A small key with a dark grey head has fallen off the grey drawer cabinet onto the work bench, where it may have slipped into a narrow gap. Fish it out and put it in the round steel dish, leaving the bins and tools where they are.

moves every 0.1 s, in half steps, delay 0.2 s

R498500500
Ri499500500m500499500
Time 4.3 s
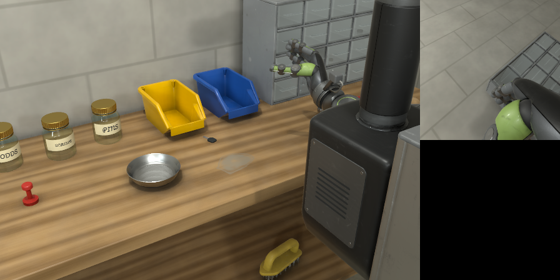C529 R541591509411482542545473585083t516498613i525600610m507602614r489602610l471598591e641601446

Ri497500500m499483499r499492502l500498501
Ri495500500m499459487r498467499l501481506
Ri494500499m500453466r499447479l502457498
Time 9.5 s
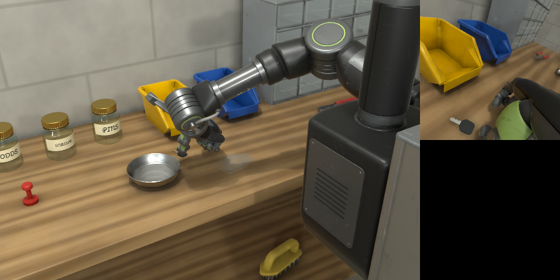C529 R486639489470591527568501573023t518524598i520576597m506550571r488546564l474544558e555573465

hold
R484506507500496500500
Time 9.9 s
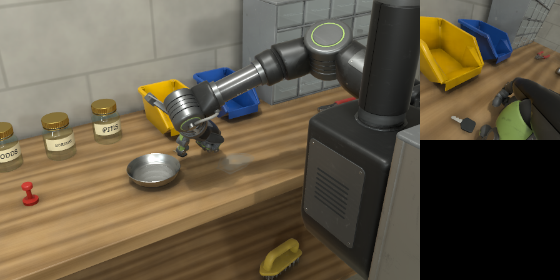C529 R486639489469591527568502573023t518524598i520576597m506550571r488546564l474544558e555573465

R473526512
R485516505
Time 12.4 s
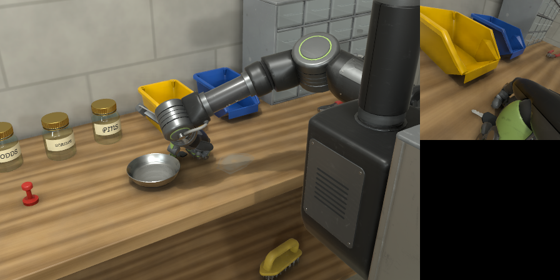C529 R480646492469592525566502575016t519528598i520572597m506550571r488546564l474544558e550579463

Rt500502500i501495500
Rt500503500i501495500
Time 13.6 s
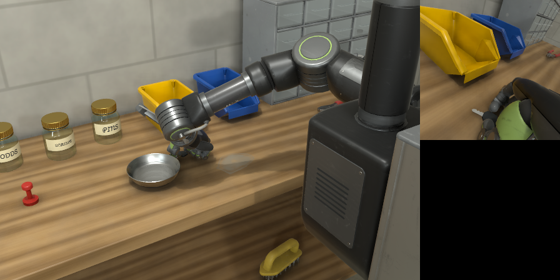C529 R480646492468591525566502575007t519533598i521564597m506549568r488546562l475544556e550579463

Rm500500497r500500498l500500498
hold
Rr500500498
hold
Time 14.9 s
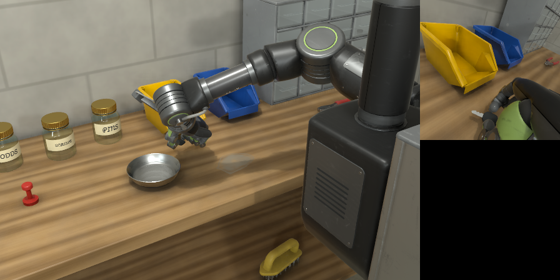C529 R478636490469592524561501579008t518533598i521563597m506551563r488547557l475545552e551574463

R475488465498462491500
R477490466497462493500
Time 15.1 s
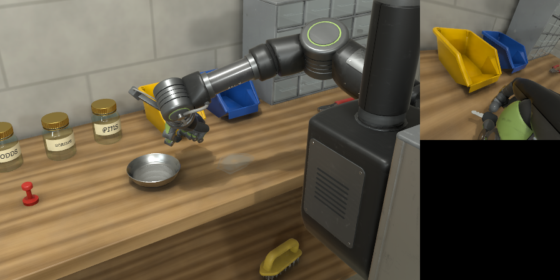C529 R476633487468593520553500585008t518533598i521563597m506551563r488547557l475545552e552572463

R477492466497462493500
R477492466497462493500
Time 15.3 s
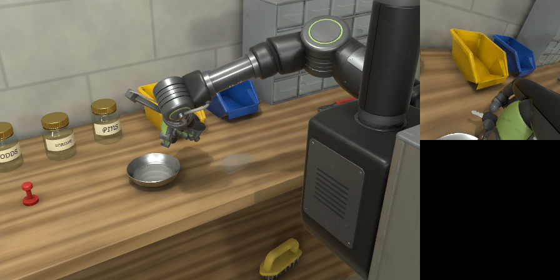C529 R474632484469594515541499591008t518533598i521563597m506551563r488547557l475545552e552571462

R477494466498460491500
R479498468498460491500
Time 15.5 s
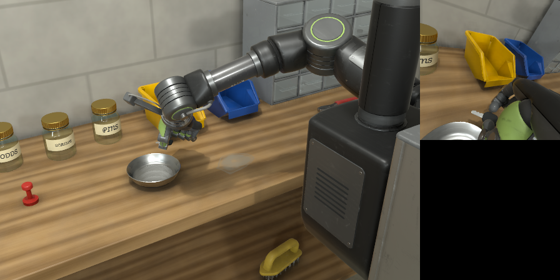C529 R472632481469595510530499595008t518533598i521563597m506551563r488547557l475545552e553570462

R482498473497462493500
R481500475499466494500
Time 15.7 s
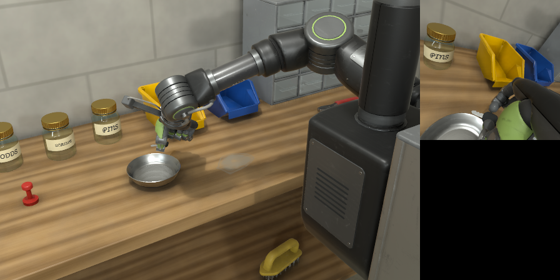C529 R469631477471596506517499599008t518533598i521563597m506551563r488547557l475545552e554569462

R479506468499472496500
R474514461499478496500
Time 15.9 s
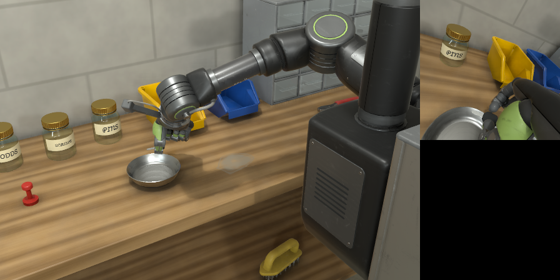C529 R468631475473596501505500600008t518533598i521563597m506551563r488547557l475545552e554569463

R478522464499484498500
R482526473499486498500
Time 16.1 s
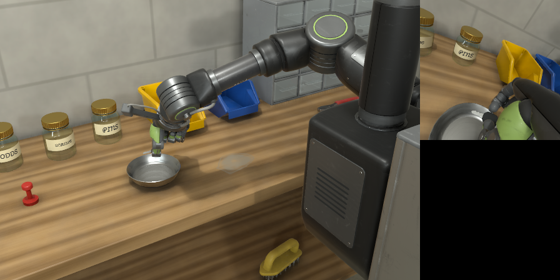C529 R466632472474597499496500600008t518533598i521563597m506551563r488547557l475545552e554569463

R491518486
R497508493500496500500
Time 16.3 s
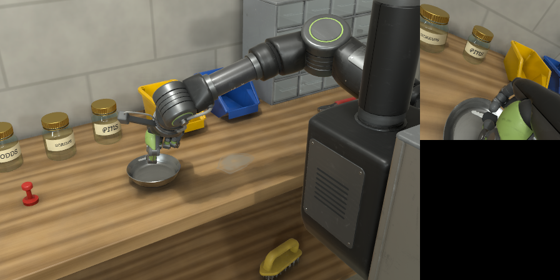C529 R463635469476597497490500600008t518533598i521563597m506551563r488547557l475545552e552570462

hold
hold
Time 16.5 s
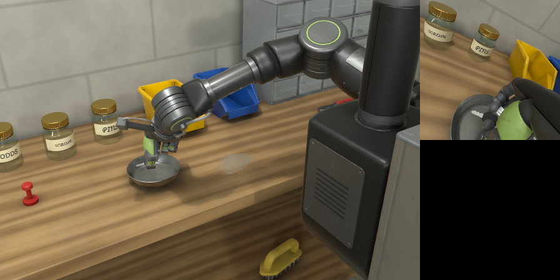C529 R462636467476597496488501599008t518533598i521563597m506551563r488547557l475545552e551571461

hold
R499514498t502505497i501496499
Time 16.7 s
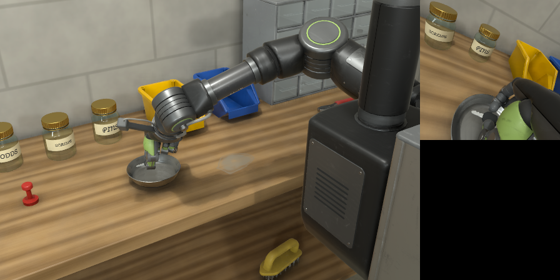C529 R463636467476597496488501599008t518533598i521563597m506551563r488547557l475545552e551571461

R497528495
R497536495
R500528498
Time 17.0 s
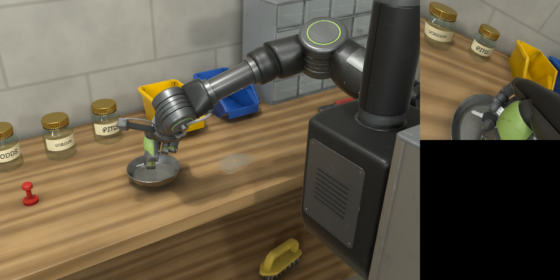C529 R462637467476597496488501599008t518533598i522563597m506551563r488547557l475545552e551571461

R500522498
R500516498
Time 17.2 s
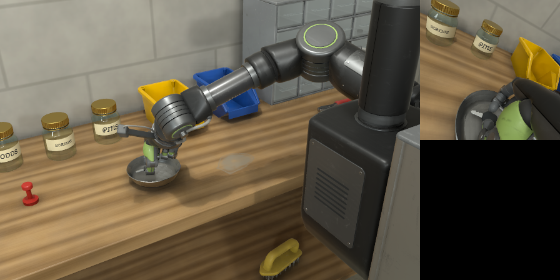C529 R462641467476597496488501599008t519533598i522563598m506551563r488547557l475545552e550573461

R500510498
hold
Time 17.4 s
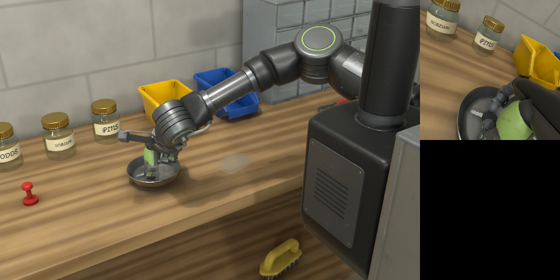C529 R462643467476597496488501599008t519533598i522563598m506551563r488547557l475545552e549574461

hold
hold
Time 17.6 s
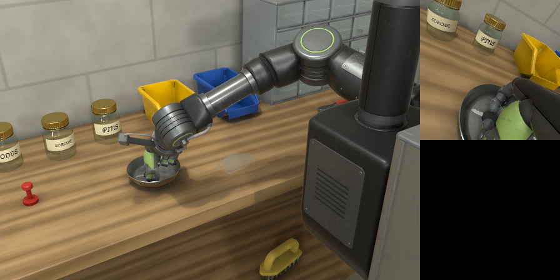C529 R462644467476597496488501599008t519533598i522563598m506551563r488547557l475545552e549574461

hold
Rt500503498i500497498
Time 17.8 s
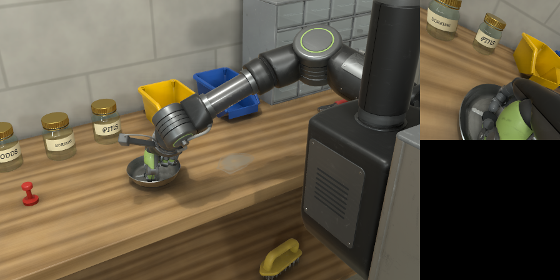C529 R462644467476597496488501599008t519533598i522564598m506551563r488547557l475545552e549574461

Rt500501499i500499499
Rt500499500i500501500
Rt500498500
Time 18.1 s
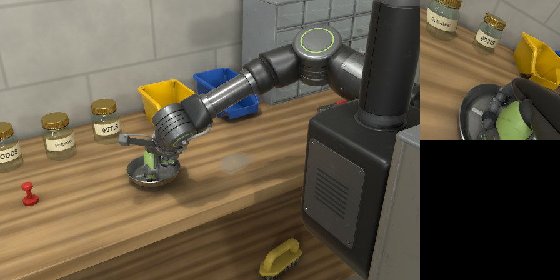C529 R462644467476597496488501599008t519533598i522564598m506551563r488547557l475545552e549574461

Rt500497501i500502501
Rt500498500i499505500m500500503r500499502l500500501
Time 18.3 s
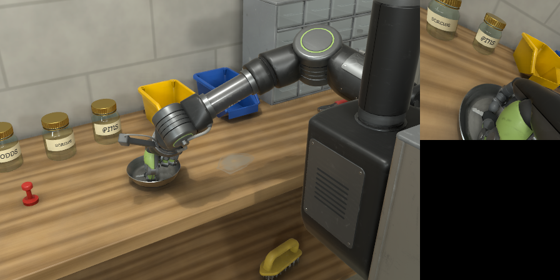C529 R462644467476597496488501599008t519533597i522564598m506551563r488547557l475545552e549574461

Rt500501500m500499505r500499504l500500503
Rm500499506r500500503
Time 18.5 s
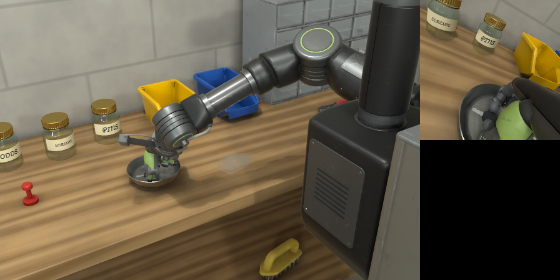C529 R462644467476597496488501599010t519531598i522565598m506551563r488547557l475545552e549574461

R500498500m500500504r500501503
Rr500500502l500500502
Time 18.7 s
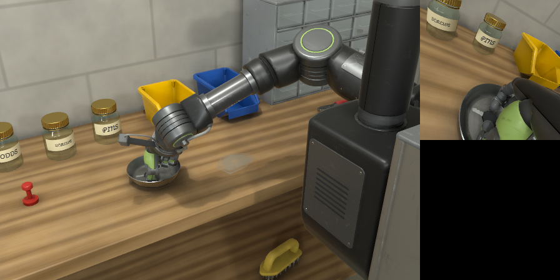C529 R462644467476597496488501599012t519531598i521568598m506550565r488546559l475545553e549574461

R500494500
R500478498
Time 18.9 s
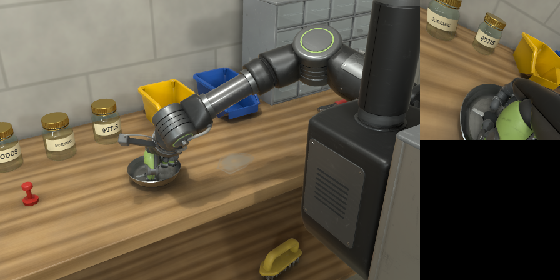C529 R462644467476597496488501599011t519532598i521569598m506550569r488547561l475545555e549574461

R500456498l500499501
R503434497m500500501r500500501l500499501
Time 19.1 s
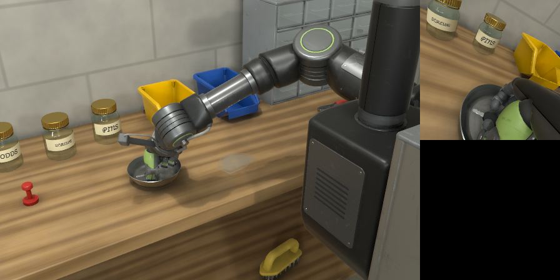C529 R462644467476597496488501599011t519532598i521569598m506550569r488547562l475545556e549574461

R507422496
R521416490i500499500r500500501l500500501
